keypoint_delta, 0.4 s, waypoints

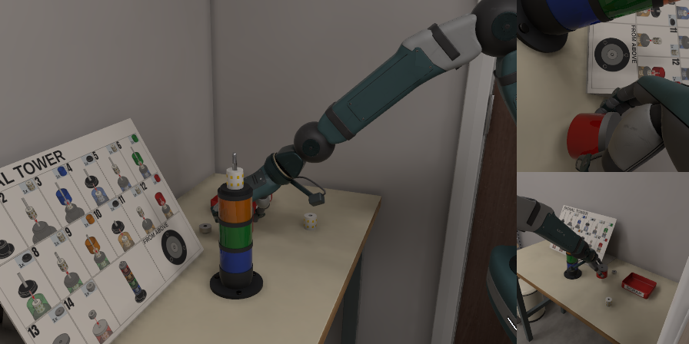R -38 450 960, -19 84 51, -94 0 -34, 51, tips 16 13 124, 24 79 125, 7 80 125. Camera 506, 0 34 94, 100 0 0

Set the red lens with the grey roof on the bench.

R499529502488501495516501506t501516498i499492499m500491498
